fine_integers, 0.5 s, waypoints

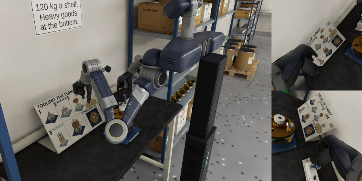R 475 -73 210, 0 1 -100, 65 76 1, 29, tips 16 16 125, 15 77 125, 6 43 74, -10 41 64, -22 39 58. L 405 331 342, 0 0 -100, -97 26 0, 24, tips 15 -19 125, 15 -74 125, 6 -43 74, -10 -40 66, -21 -39 60. Base. Camera -391 1029 892, 51 -74 -44, -81 -58 2
47509,-7250,20999,-10872,-29429,-131,2865,1564,1643,12479,1531,7694,12543,599,4322,7387,-1028,4107,6432,-2198,3942,5819,40503,33064,34161,19115,-24909,-1,2419,1513,-1941,12457,1513,-7387,12508,608,-4331,7416,-1005,-4017,6577,-2101,-3918,5961,0,0,0

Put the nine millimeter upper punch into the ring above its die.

51833,-14423,17348,-8123,-30335,-113,2909,1571,1646,12480,1533,7758,12539,600,4325,7402,-1027,4027,6600,-2100,3949,5901,40491,33043,34166,19115,-24907,-3,2420,1519,-1884,12452,1506,-7363,12504,572,-4375,7349,-1008,-4017,6590,-2069,-3922,5965,4,2,0
